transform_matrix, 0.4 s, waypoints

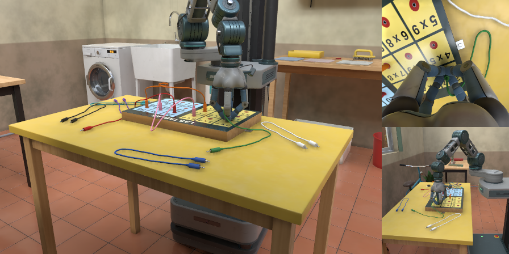R 496 184 55, 0 0 -100, 96 27 0, 9, tips 0 -10 153, 10 0 153, 0 18 156, -13 0 155. Base. Camera 1471 548 349, -85 -44 -31, -46 89 -1
matrix: -0.272 0.962 0.000 0.496 0.962 0.272 0.000 0.184 0.000 0.000 -1.000 0.055; gripper: 0.009; thumb: 0.000 -0.010 0.153; index: 0.010 0.000 0.153; middle: 0.000 0.018 0.156; ring: -0.013 0.000 0.155
base: 0.000 0.000 0.000

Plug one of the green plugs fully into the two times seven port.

matrix: -0.272 0.962 -0.003 0.495 0.962 0.272 -0.002 0.183 -0.001 -0.003 -1.000 0.054; gripper: 0.028; thumb: 0.000 -0.023 0.158; index: 0.023 0.000 0.158; middle: 0.000 0.025 0.159; ring: -0.025 0.000 0.158
